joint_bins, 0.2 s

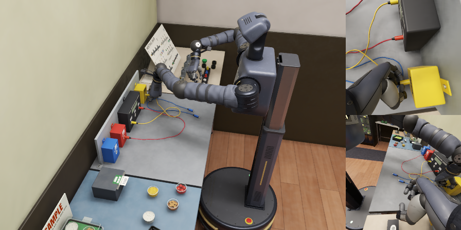R joints 61 81 -69 120 122 -65 -32, 337 -238 979, -38 15 -91, 37 93 0, 14, tips 17 26 107, 17 68 107, 6 44 74, -10 40 66, -21 39 60. L joints 79 -14 -92 45 -114 78 0, 639 -137 898, 49 -48 -72, 21 -74 64, 0, tips 14 -38 105, 18 -59 108, 7 -45 63, -10 -42 56, -22 -41 51. Torso joints 704. Base. Camera 144 1410 1985, 17 -77 -61, -98 -21 0

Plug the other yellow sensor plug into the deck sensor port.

128 129 128 129 128 129 128 38 128 128 128 128 128 128 128 128 128 128 128 128 128 128 128 129 131 127 138 127 131 135 15 126 147 138 124 110 137 128 129 133 128 129 134 129 129 131 128 128 128 128
